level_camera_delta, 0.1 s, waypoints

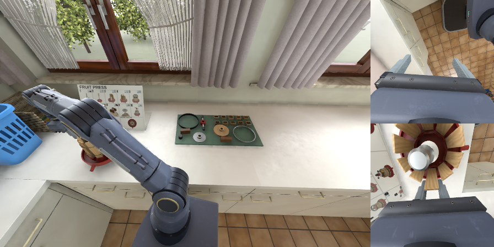R -542 489 397, 1 100 0, -3 0 -100, 27. L -501 280 -140, 1 100 0, 89 -1 -45, 110. Base. Head -78 46. Camera 663, 0 72 69, 100 0 0

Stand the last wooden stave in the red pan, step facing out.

R500523500500500501473 L500500500500499500500 B501500500 E502500
